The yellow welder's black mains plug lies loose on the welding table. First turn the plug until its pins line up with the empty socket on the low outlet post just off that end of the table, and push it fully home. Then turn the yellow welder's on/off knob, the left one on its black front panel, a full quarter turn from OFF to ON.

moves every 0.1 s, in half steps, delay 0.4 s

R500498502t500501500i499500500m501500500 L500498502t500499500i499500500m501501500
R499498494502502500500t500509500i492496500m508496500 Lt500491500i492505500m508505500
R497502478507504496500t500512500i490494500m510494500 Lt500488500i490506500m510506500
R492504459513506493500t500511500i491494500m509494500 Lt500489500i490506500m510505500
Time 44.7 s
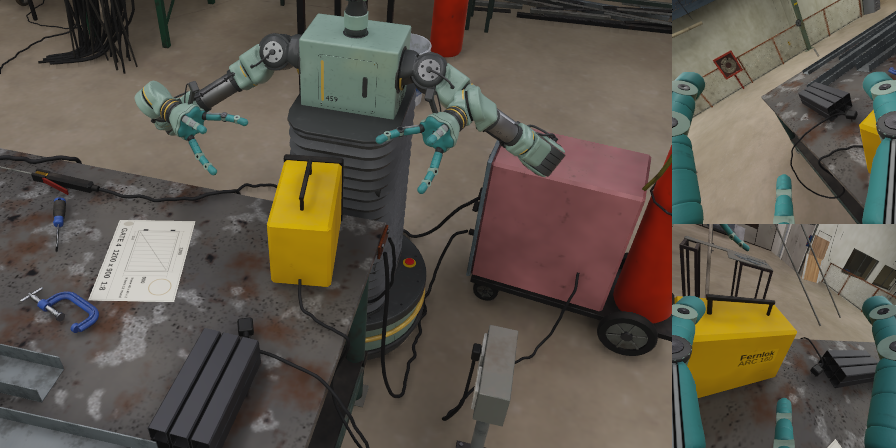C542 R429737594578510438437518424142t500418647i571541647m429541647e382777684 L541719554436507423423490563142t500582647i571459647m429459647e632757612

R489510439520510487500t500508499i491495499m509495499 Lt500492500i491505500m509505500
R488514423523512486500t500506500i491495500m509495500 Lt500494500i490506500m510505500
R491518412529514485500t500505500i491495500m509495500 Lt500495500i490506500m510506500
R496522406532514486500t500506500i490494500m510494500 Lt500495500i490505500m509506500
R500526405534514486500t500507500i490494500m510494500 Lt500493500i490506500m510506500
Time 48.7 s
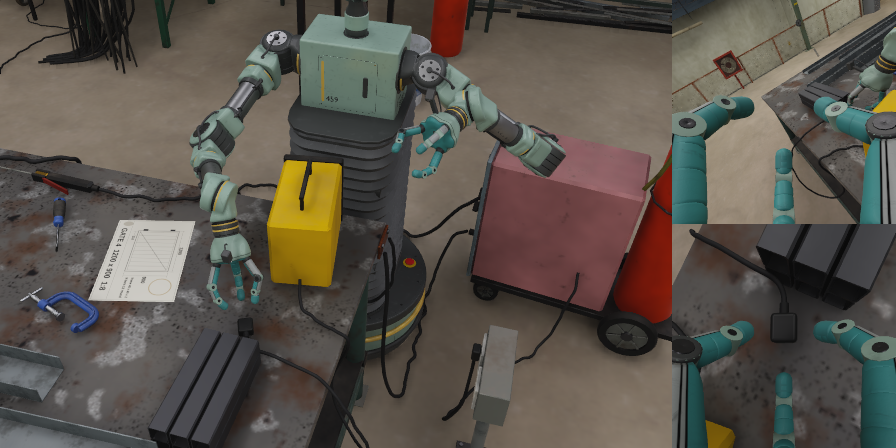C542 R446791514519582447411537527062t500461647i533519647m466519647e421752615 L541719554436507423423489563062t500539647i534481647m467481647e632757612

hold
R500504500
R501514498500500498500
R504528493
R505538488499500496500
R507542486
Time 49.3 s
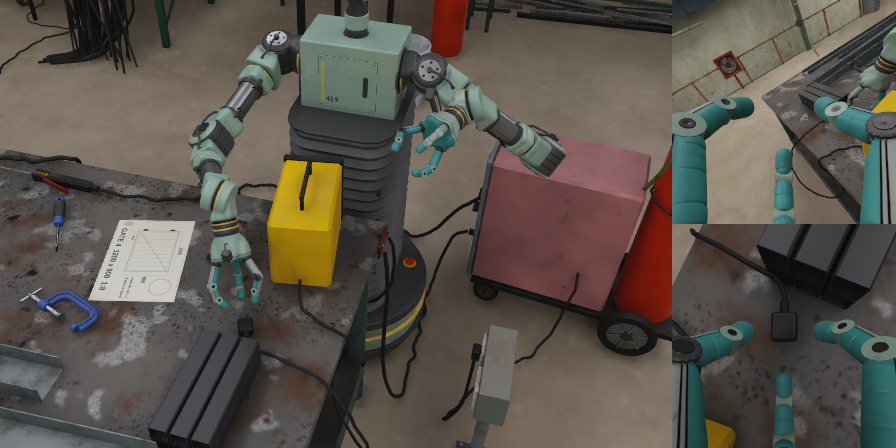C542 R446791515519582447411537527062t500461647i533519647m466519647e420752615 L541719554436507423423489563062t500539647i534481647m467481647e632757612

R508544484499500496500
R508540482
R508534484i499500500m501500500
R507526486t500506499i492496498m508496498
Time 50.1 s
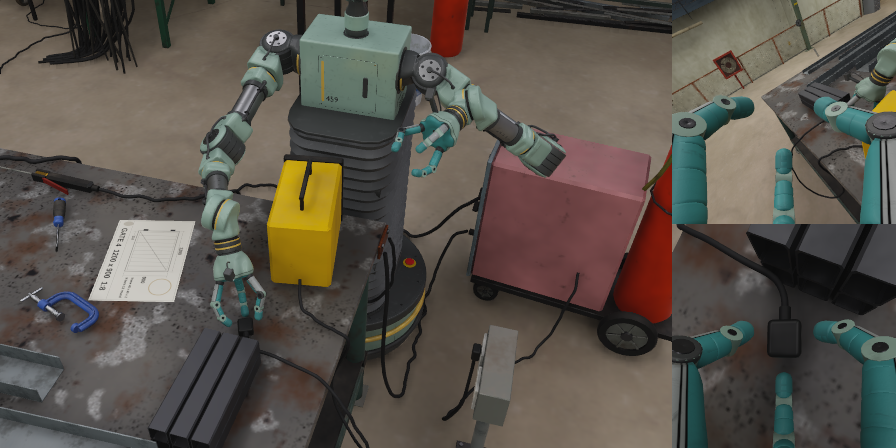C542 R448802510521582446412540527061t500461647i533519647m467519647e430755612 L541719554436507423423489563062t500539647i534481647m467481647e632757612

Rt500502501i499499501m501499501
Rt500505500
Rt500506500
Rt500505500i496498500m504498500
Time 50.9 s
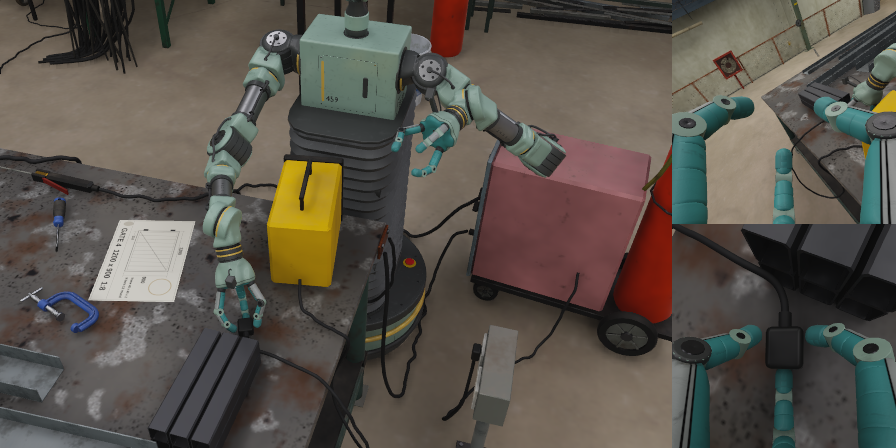C542 R449804508521582446412540527045t500470647i526515646m474515646e432754611 L541719554436507423423490563062t500539647i534481647m467481647e632757612

Rt500532482i463478473m537479473
Rt500532482i463478473m534480474
Rt500525486i472485479
R498494509t500523486m529479475
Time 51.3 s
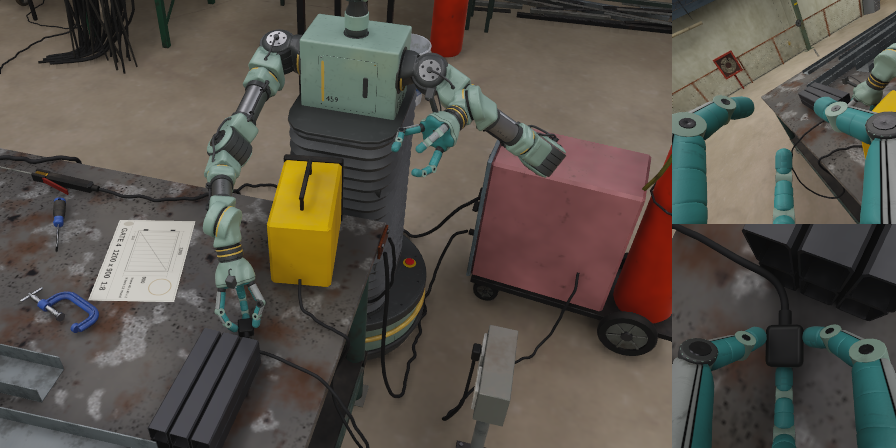C542 R449804509521582446412540527039t500473647i524514647m476514647e432754611 L541719554436507423423489563062t500539647i534481647m467481647e632757612

R499488513m528478475
R498474517t500523486i476487481m528478474e487504505
R496462519t500524485i477487480m528477472
R498456519t500519489i485491488m523478478
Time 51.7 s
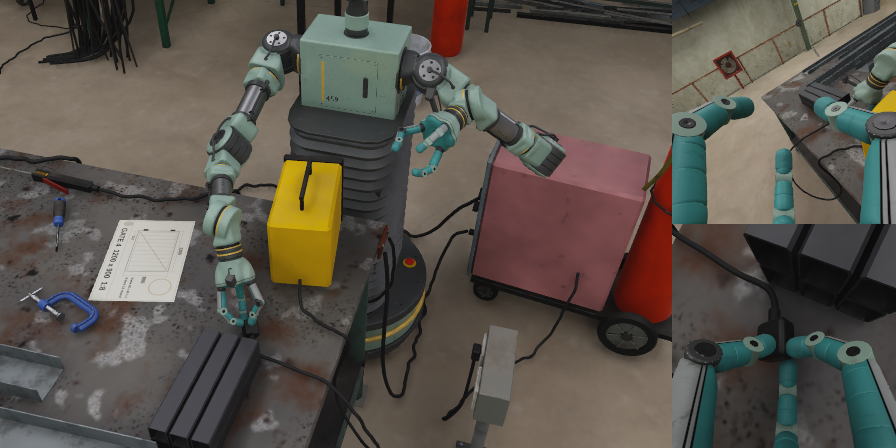C542 R449803508521581446412540526015t500483643i510505640m487513644e432754611 L541719554436507423423490563062t500539647i534481647m467481647e632757612

R496460517i490494492
R497472513t500515493i497497502m513484488
Rt500513494i502501508m512488490
Rt500491508i521512522m487502510
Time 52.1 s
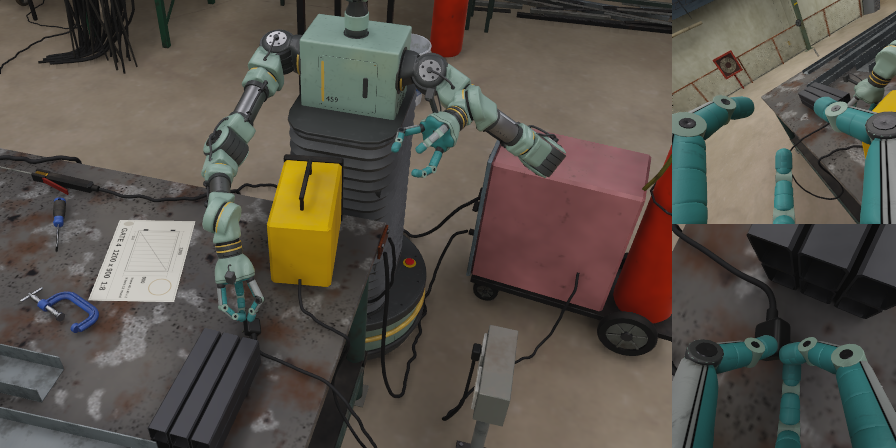C542 R449801510521582446412540527007t500485642i501501635m491515643e429755612 L541719554436507423423489563062t500539647i534481647m467481647e632757612

Rt500499507i519511520m488501509
Rt500503505i517510517m490500507
Ri511506511m498496502
Ri506502506m503495500
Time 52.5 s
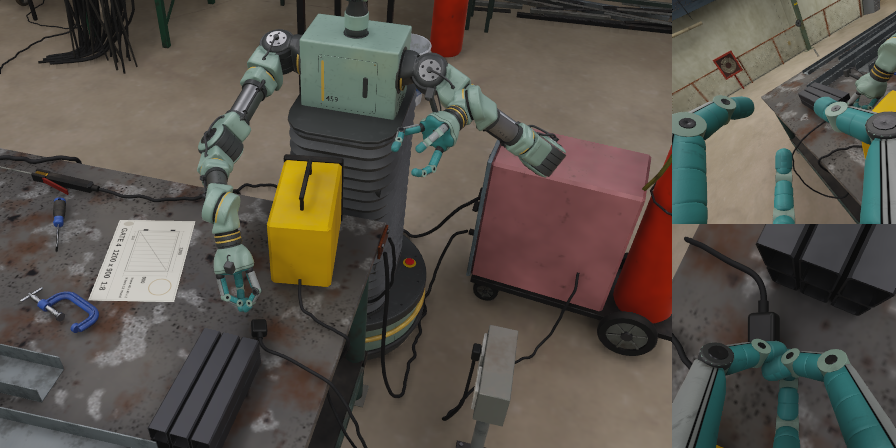C542 R448796512521582446412540527000t500494640i489494627m501505637e426754613 L541719554436507423423490563062t500539647i534481647m467481647e632757612

Ri502499503m505496500
Rm506497499
Rm507496499
Rt500508496i498497498m507496496
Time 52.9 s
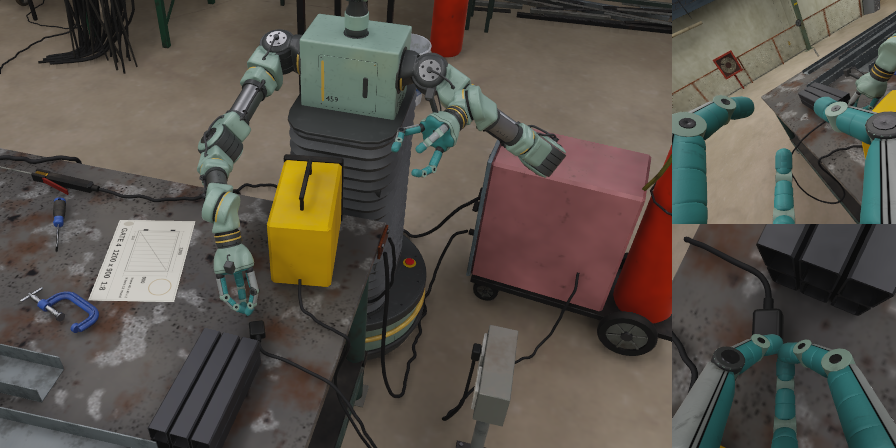C542 R448796512521582446412540527001t500492649i502503644m489507647e426754613 L541719554436507423423489563062t500539647i534481647m467481647e632757612

hold
Rt500507497m506497496
Rm506497496
Rt500506497
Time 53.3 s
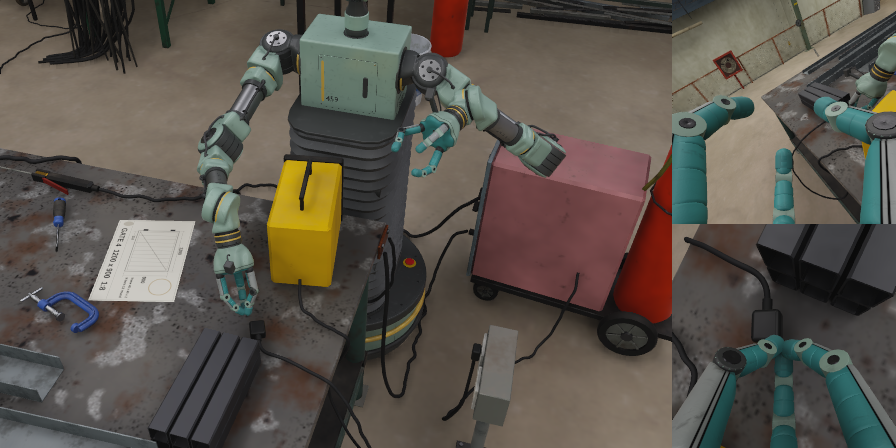C542 R448796512521582446412540527000t500492649i503504646m490505649e426754613 L541719554436507423423489563062t500539647i534481647m467481647e632757612

Ri498498499
Rm506497497
R499496504500502498500t500504497i500499499m504498497
R501496504501506496500t500493499i509504501m496503499
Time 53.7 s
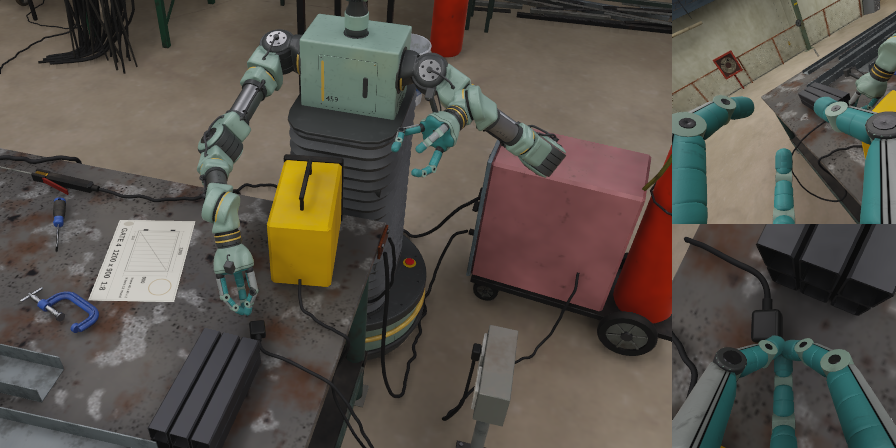C542 R448796512521582446412540527000t500493648i503504646m491505648e426754613 L541719554436507423423489563062t500539647i534481647m467481647e632757612

R503498503502514489500t500477500i523512502m483510500
R505498503505522485500t500472499i529516501m476514500
R507498502505528478500t500476499
R507496502507532476500
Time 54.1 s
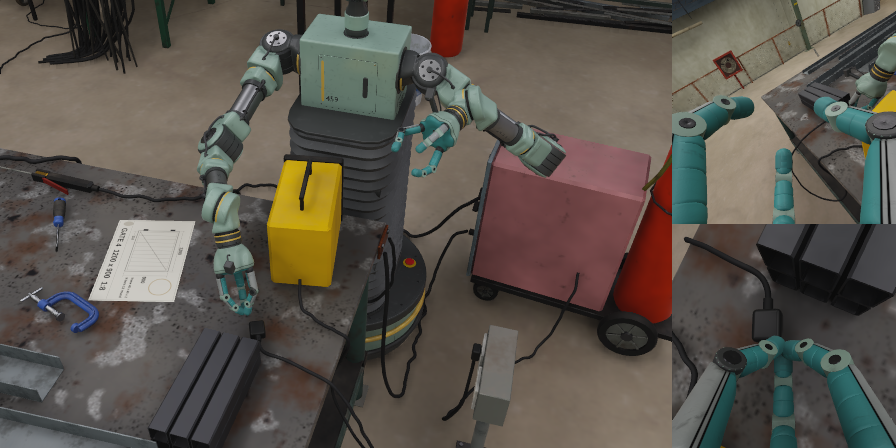C542 R448796512521582446412540527000t500493648i503504646m491505647e426754613 L541719554436507423423489563062t500539647i534481647m467481647e632757612

R507496504508536473500i506502500e504500499
R507496504508538471500t500499500i502500500m499501500
R507498504508538471500
R507496504507538470500
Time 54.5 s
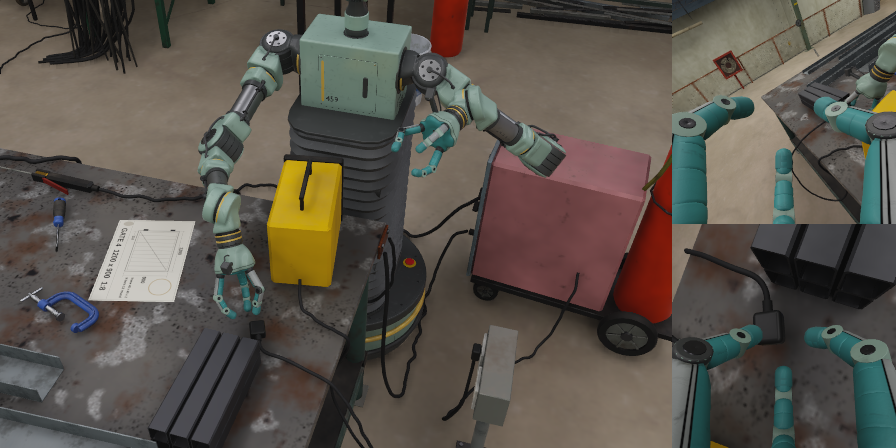C542 R449796512521581446418545536051t500466647i528518647m471516647e426755613 L541719554436507423423489563062t500539647i534481647m467481647e632757612

R507498504508538471500t500501500i500499500
R509498504508538471500e504506501
R509496504508538471500e502502500
R507496502508538471500
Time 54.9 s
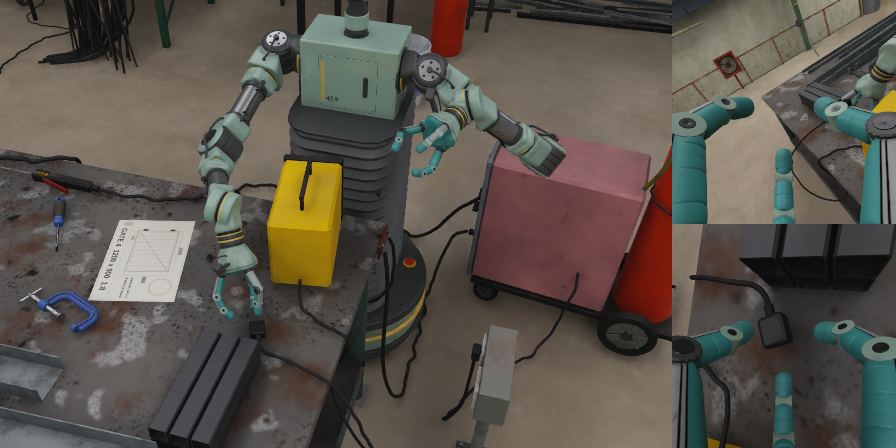C542 R450796512522580445434554552061t500461647i533520646m467519647e426756614 L541719554436507423423489563062t500539647i534481647m467481647e632757612

R507496502506538472500
R507498502507534476500
R507498502505528478500
R505498503504522483500e501498498
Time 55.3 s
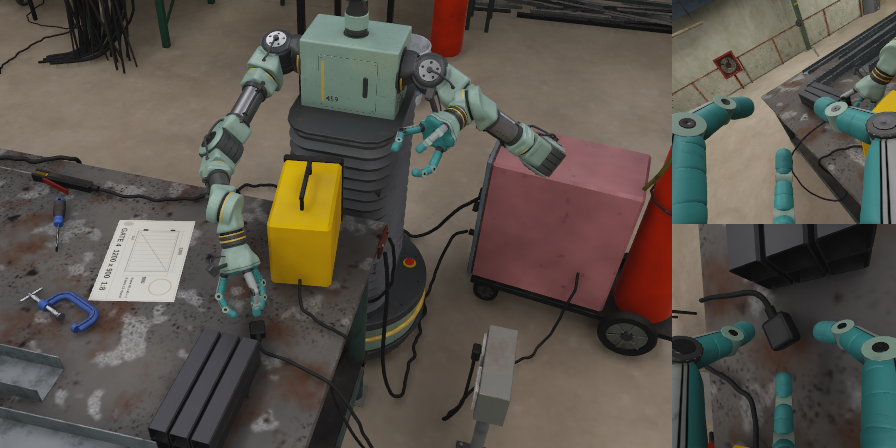C542 R452796512523579444455560566061t500462647i533519646m467519647e426758614 L541719554436507423423489563062t500539647i534481647m467481647e632757612

R503498503503516487500
hold
hold
hold
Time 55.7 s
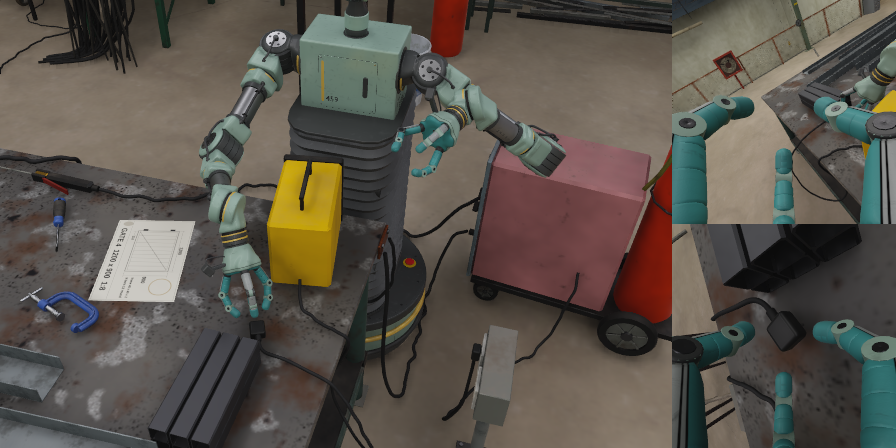C542 R453796511523578442477562575060t500462647i533519646m467519647e426759615 L541719554436507423423489563062t500539647i534481647m467481647e632757612

hold
R500506500
R501516498
R506528490
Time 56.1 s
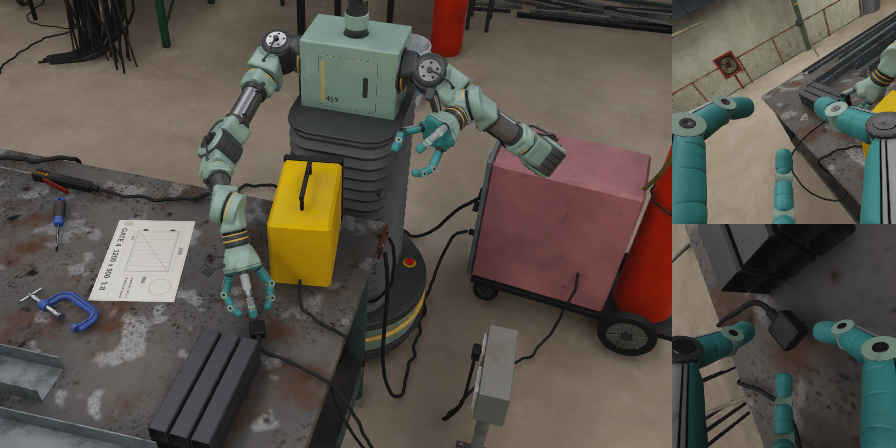C542 R453796511524578441486562577060t500462647i533519646m467519647e425759615 L541719554436507423423489563062t500539647i534481647m467481647e632757612

R506536484
R507536480
R509532479t500503500i498499500m503499500
R506524484t500506499i493496499m508496498
R506518490t500502500i498499500m502499500
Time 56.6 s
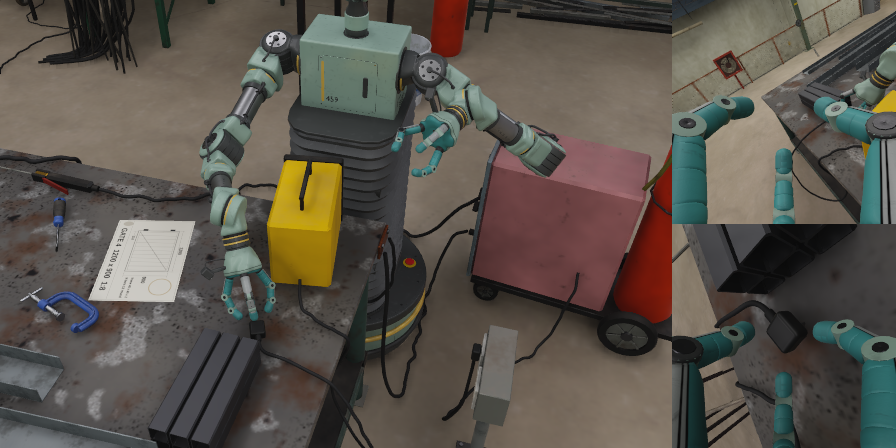C542 R454799510524578441486562577060t500462647i533519646m467519647e428759614 L541719554436507423423489563062t500539647i534481647m467481647e632757612

R503510495
hold
hold
Rt500504500i497498500m504498500
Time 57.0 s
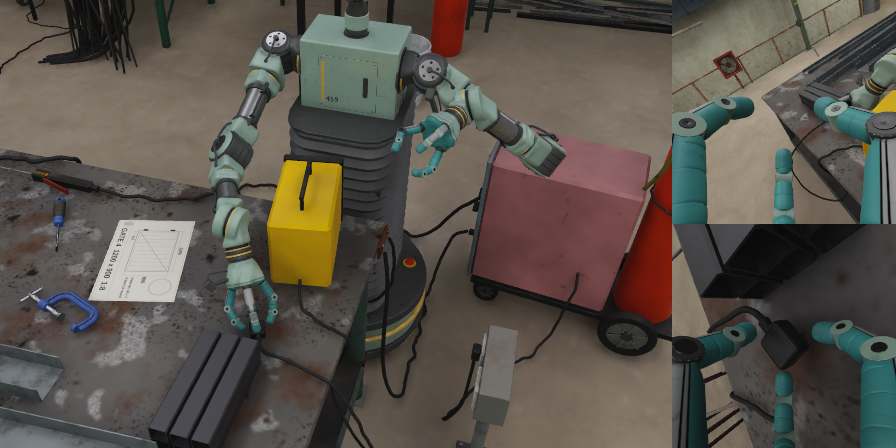C542 R455804507524578442486562577055t500465646i531518646m469518647e433759612 L541719554436507423423489563062t500539647i534481647m467481647e632757612

Rt500505500i496498500m505497500
Rt500505500i496498500
Rt500505500i496498500m505497500
Rt500505500i496498500m505497500
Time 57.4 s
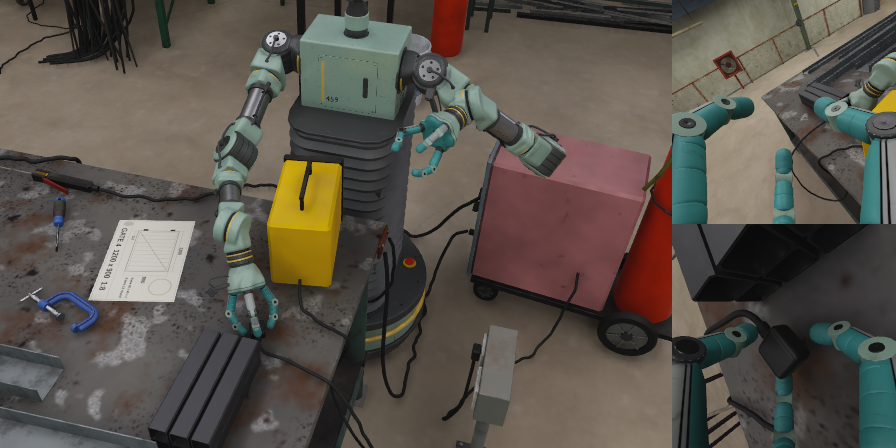C542 R456806506524578442486562577054t500465647i530517646m470518647e436758611 L541719554436507423423490563062t500539647i534481647m467481647e632757612

Rt500501500i496498500m505497500
Rt500504499i496498499m505497498
Rt500512496i486492494m515492493
Rt500519492i476487488m524487487
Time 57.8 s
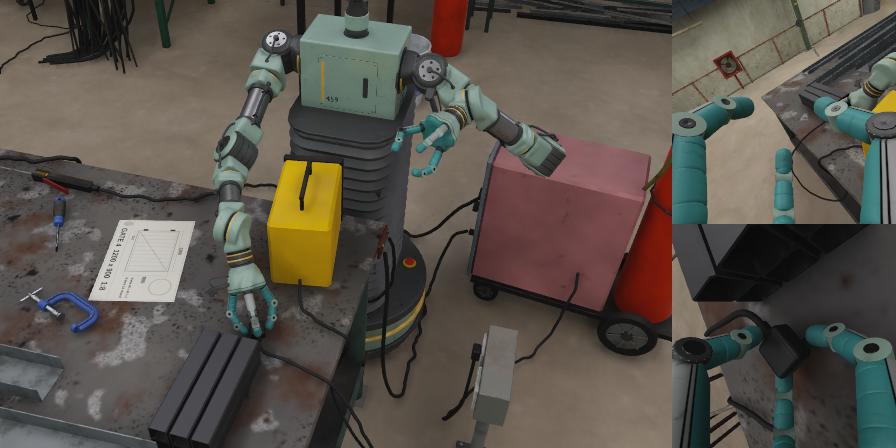C542 R456806506524578441486562577044t500470647i526515646m475515647e436758611 L541719554436507423423489563062t500539647i534481647m467481647e632757612

Rt500513494i479490490m520490490
R499494506t500508496m519493491
R498490509t500507497m520494491
R496484509i479492490
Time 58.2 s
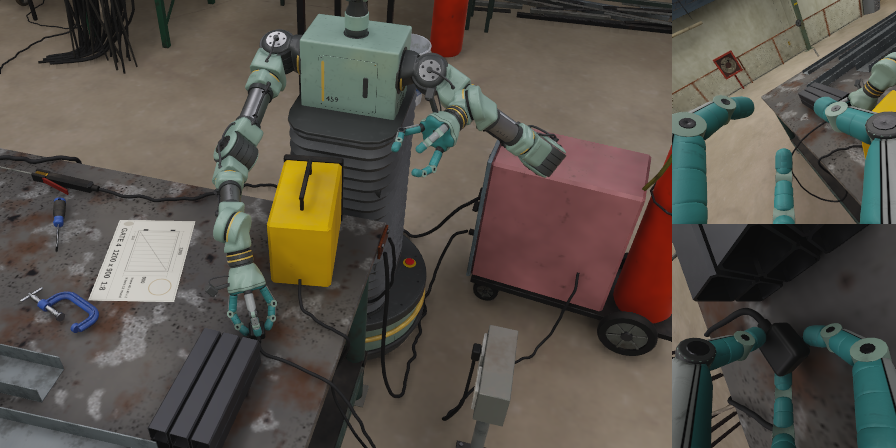C542 R456806506524578441486562577037t500475646i525513646m477512646e436758611 L541719554436507423423489563062t500539647i534481647m467481647e632757612

R495474514
R494466516m520494491
R492460518i478493490m520495491
R492460518t500508497i477492489m522494490
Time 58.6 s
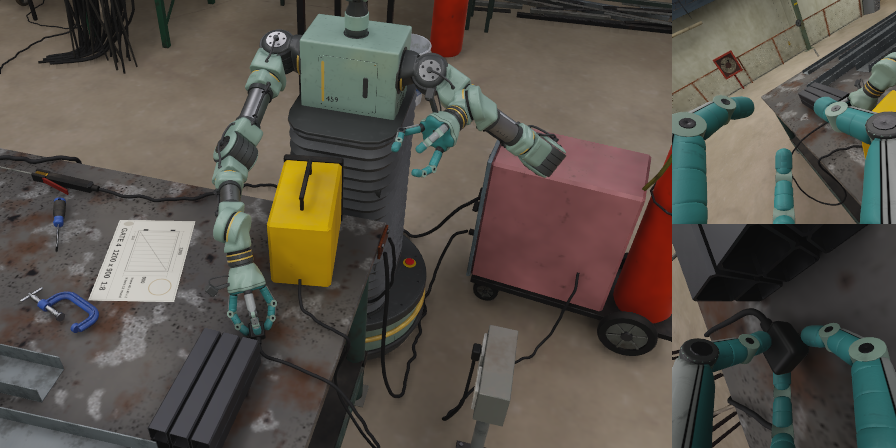C542 R456806506524578441486562577033t500478644i524512646m478511646e435758611 L541719554436507423423489563062t500539647i534481647m467481647e632757612

R494468516t500510496i474491487m525493488
Rt500512495i472490485m527492486
Ri470489484m528491485
Rm529491485
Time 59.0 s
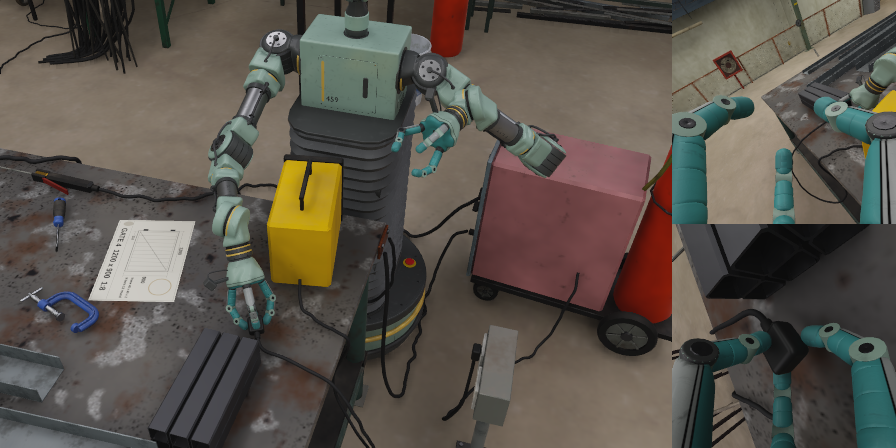C542 R455802508524578441486562577033t500479644i524512646m478511646e432758612 L541719554436507423423489563062t500539647i534481647m467481647e632757612

hold
Ri470489483m529491484
Rt500510496i469489483
Rt500509496m530492484
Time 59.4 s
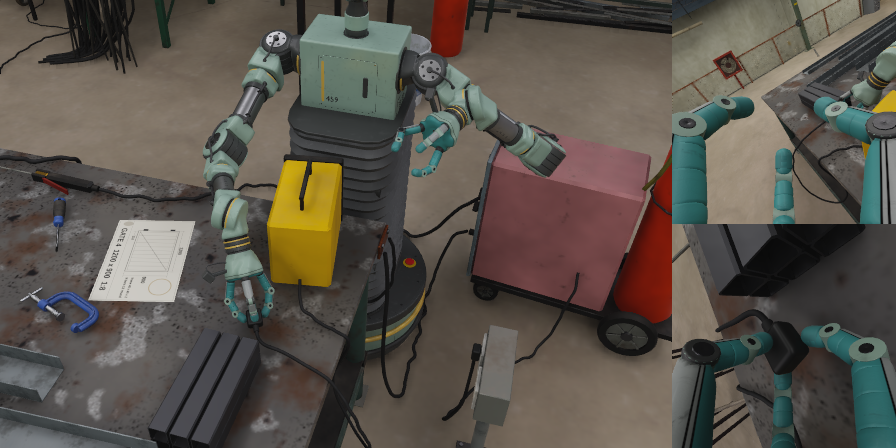C542 R454798509523578441486562577032t500480644i524512646m478511646e429758613 L541719554436507423423489563062t500539647i534481647m467481647e632757612

Ri470490484
R499494502
Ri470491484
Rt500508496
Rt500508497m530492484
hold
Rt500507497m530493484
hold
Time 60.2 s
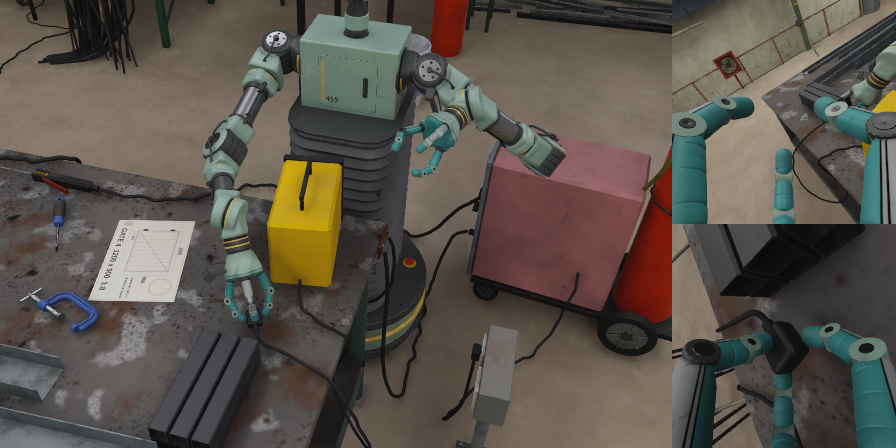C542 R454798509524578441486562577032t500480644i524512646m478512646e429758613 L541719554436507423423489563062t500539647i534481647m467481647e632757612

R494496516500504500500i469492484
R482494535500508500500
R465492562502514500500t500506497
R449488588502518500500m530494485e401524559
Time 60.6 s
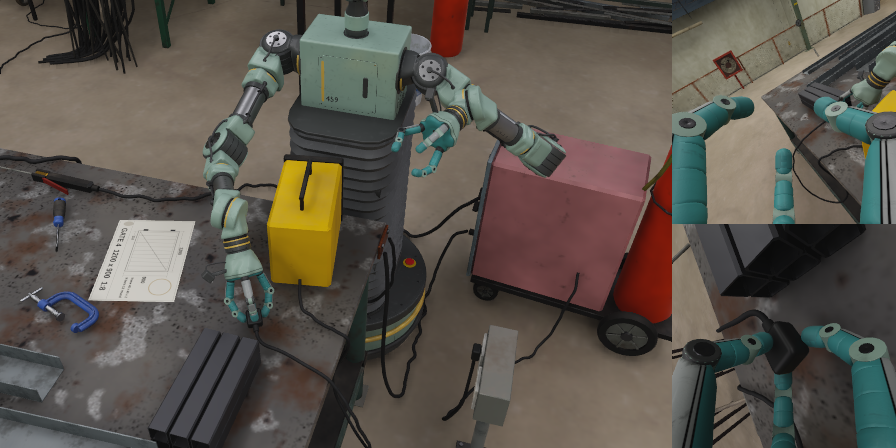C542 R454798509524578441486562577032t500480644i524512646m479512646e429758613 L541719554436507423423489563062t500539647i534481647m467481647e632757612

R440488611504522499500t500506498e386518573
R434488629504526501500t500505498i469492484
R433490640506530501500e384502590
R432490644506532501500e388490592
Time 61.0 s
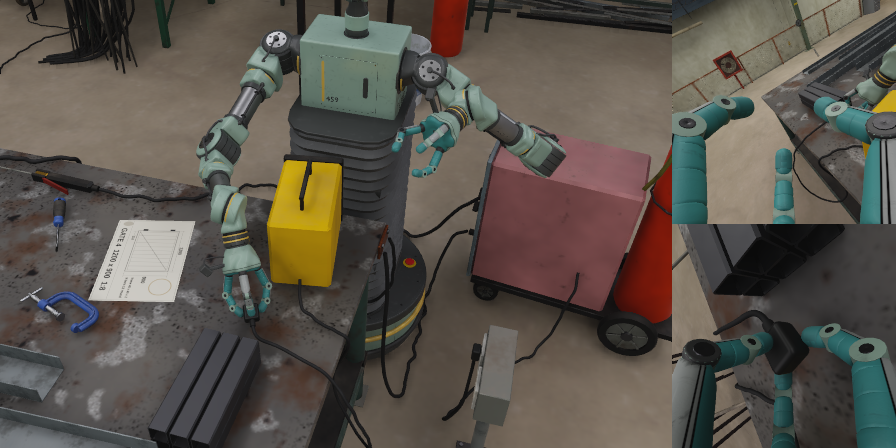C542 R451797514521578441489562578032t500480644i524513646m478512646e424760616 L541719554436507423423489563062t500539647i534481647m467481647e632757612

R433492648506532501500i469493483
R435494649506532501500t500504498
R439496650506534501500m530495484
R441494650506534501500
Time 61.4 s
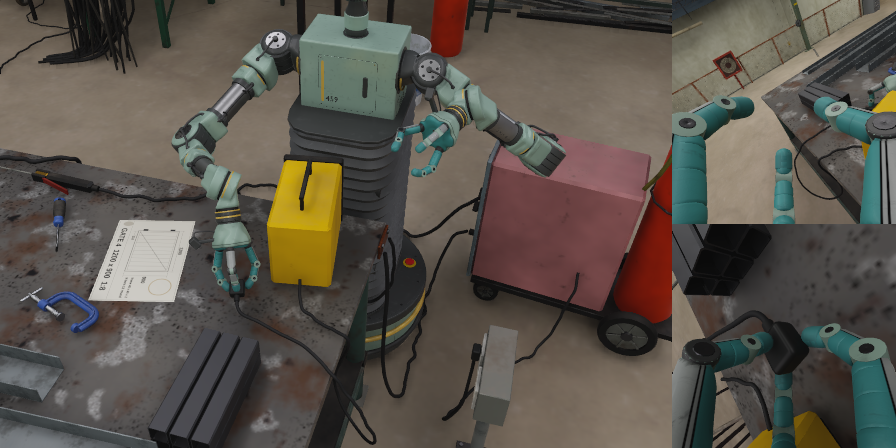C542 R441796533512579440500561579032t500480644i524513646m478512646e405762628 L541719554436507423423490563062t500539647i534481647m467481647e632757612

R446496651506536501500t500504499i468493483
R450498652506536501500e433458590
R457500646506534501500i468494483e439432578
R463502636506532501500e444402565
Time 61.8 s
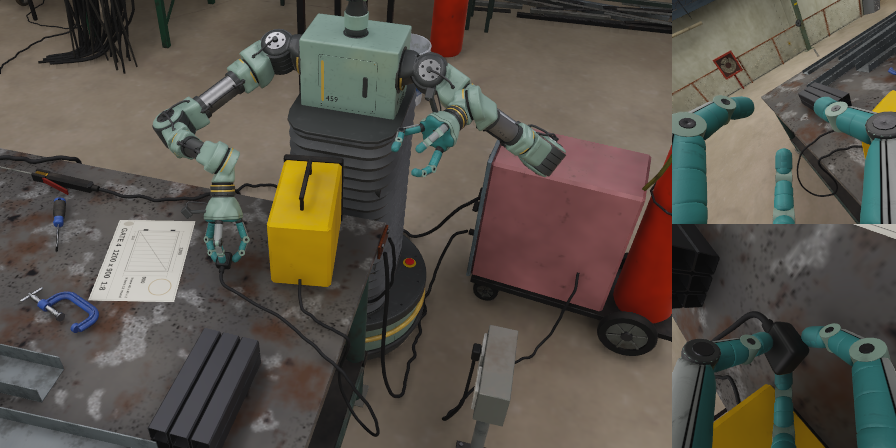C542 R431795555501580441514559580032t500480644i524513646m479512646e390761643 L541719554436507423423490563062t500539647i534481647m467481647e632757612

R479504608506528501500e461396534
R500508570504522499500e481398498
R520512532504516499500e503416462
R532512503e517432442
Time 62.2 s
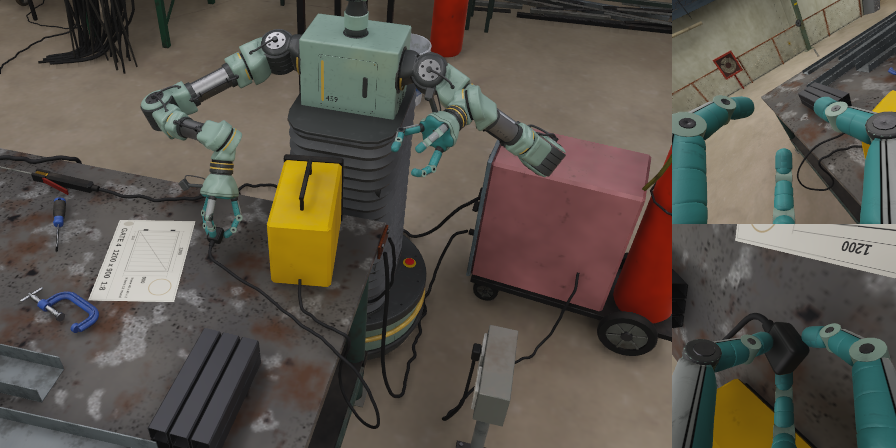C542 R423795578490582444528557577032t500480644i524513646m479512646e379756658 L541719554436507423423490563062t500539647i534481647m467481647e632757612

R539514484t500503499e530452429
R549514472e539464421
R554518469500502502500m530494484e545472415
R554522467e548472417
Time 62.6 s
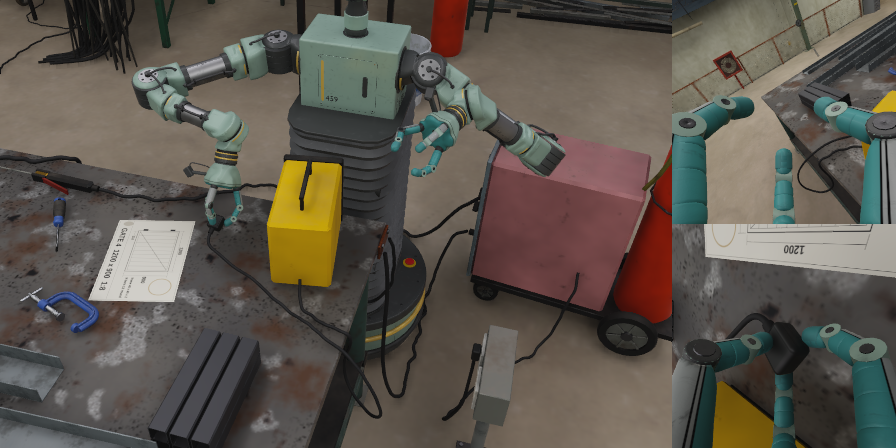C542 R423797589484583447537555575032t500480644i524513646m479512646e375740661 L541719554436507423423490563062t500539647i534481647m467481647e632757612

R545526473500502500500e548476427
R532528480e540476445
R518528490i468493483e531480460
R509522496e519484475
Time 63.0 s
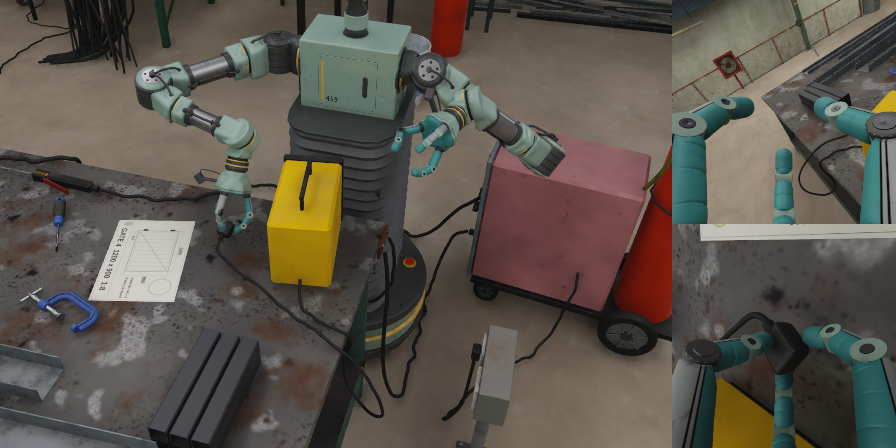C542 R430800585483583448538555574032t500480644i524513646m479512646e380734650 L541719554436507423423490563062t500539647i534481647m467481647e632757612

Re513488485
hold
Rt501503499
Rt501503499
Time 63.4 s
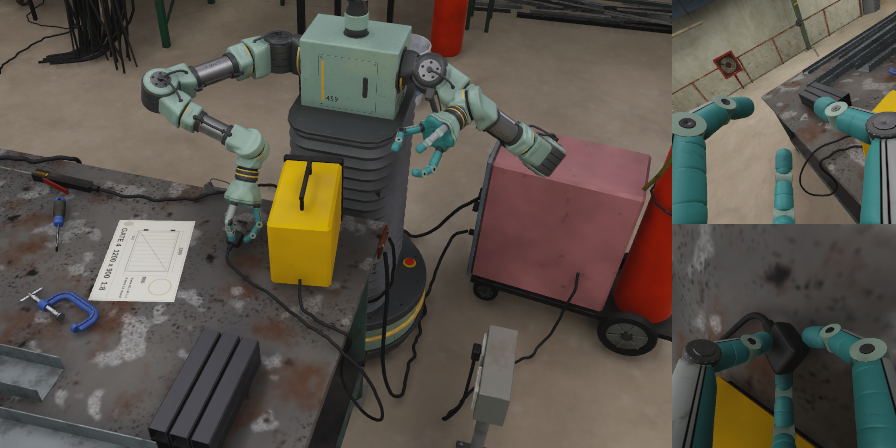C542 R436805581483583448539555574032t500480644i524513646m479512646e386730640 L541719554436507423423489563062t500539647i534481647m467481647e632757612

Rt501503499
Rt501503499
hold
R500500502t500501500i484494494m515495494
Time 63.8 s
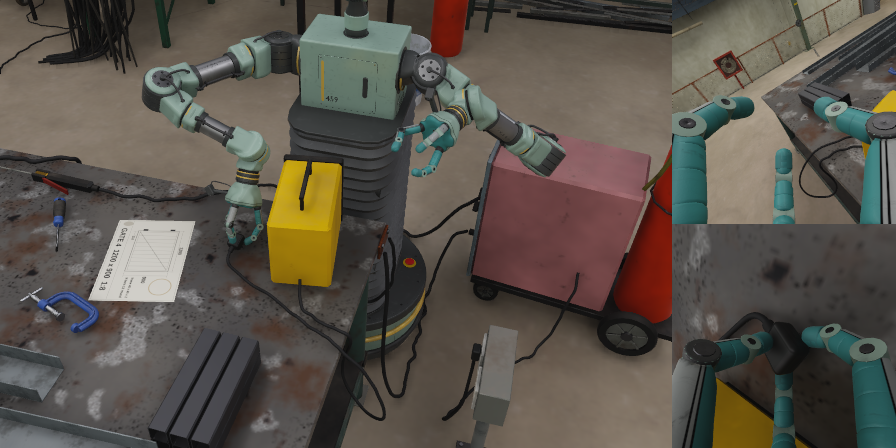C542 R436806581483583448539555574032t500480644i524513646m479512646e387728638 L541719554436507423423490563062t500539647i534481647m467481647e632757612

Rt500500499i499500500m501500500
Rt500499500i501501500m499501500
Rt500498500i502503500m498502500
Rt500496500i502503500m497503500
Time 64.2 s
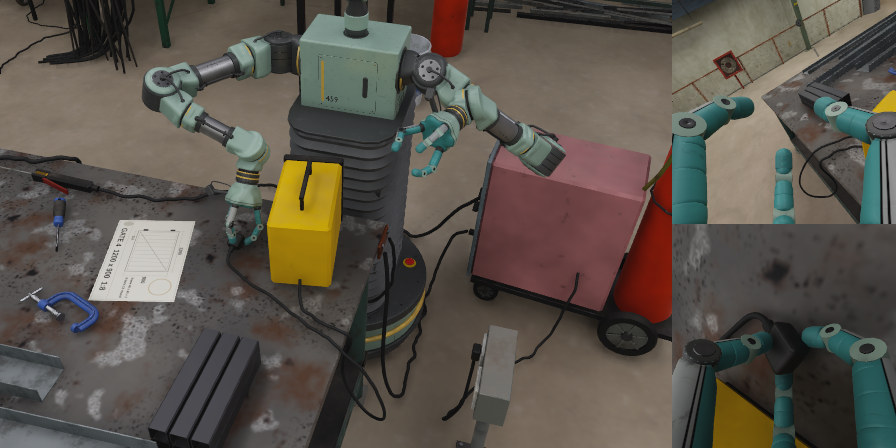C542 R436806581483583448539555574032t500480644i524513646m479512646e387728638 L541719554436507423423490563062t500539647i534481647m467481647e632757612

Rt500489501i506505500m493505500
R499498502t500484501i508506500m491505500
Rt500484501i505504500
Rt500492501i501502500
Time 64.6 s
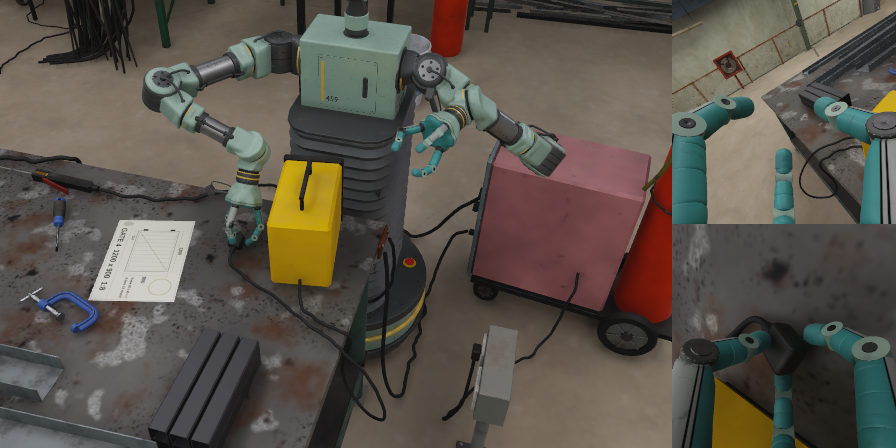C542 R436806581483583448539555574037t500478645i527514646m476513646e387728638 L541719554436507423423490563062t500539647i534481647m467481647e632757612

Rt500499501
R501492506
R503482512
R504468518t500501500
